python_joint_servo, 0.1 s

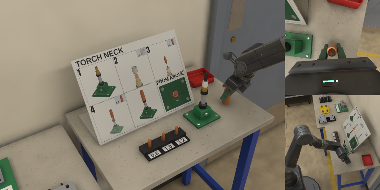R joints -2 44 88 0 26 0, 645 -50 857, 37 1 -93, 2 -100 0, 26. Torso joints 421. Camera 157 820 1574, 60 -53 -60, -68 -73 -3
arm.servo_j([-0.026, 0.774, 1.532, 0.000, 0.452, 0.007])
arm.gripper.move(0.026)
torso.move(0.421)

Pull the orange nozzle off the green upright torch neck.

arm.servo_j([-0.027, 0.783, 1.534, 0.000, 0.441, 0.007])
arm.gripper.move(0.000)
